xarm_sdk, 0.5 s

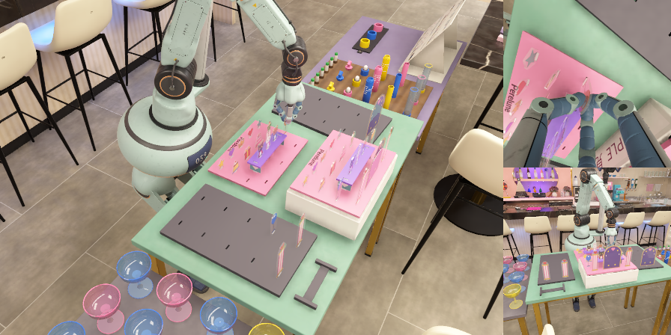R 290 150 88, -1 0 -100, 100 -2 -1, 0, tips 0 -11 145, 4 3 145, -5 3 145. Base. Camera 779 -956 1019, -35 63 -69, 87 50 1
arm.set_servo_cartesian([290.5, 150.0, 88.4, -179.4, 0.3, 89.1])
arm.set_gripper_position(0)
arm.move_thumb(0.0, -10.6, 145.0)
arm.move_index(4.3, 3.1, 145.2)
arm.move_middle(-5.4, 3.0, 145.1)
base.move(0.0, 0.0, 0.0)

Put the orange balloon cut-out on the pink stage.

arm.set_servo_cartesian([290.5, 149.5, 77.8, -179.4, 0.2, 89.1])
arm.set_gripper_position(224)
arm.move_thumb(0.0, 16.3, 126.2)
arm.move_index(-27.8, -16.4, 112.4)
arm.move_middle(27.7, -16.1, 112.0)
base.move(-0.1, 0.0, 0.0)
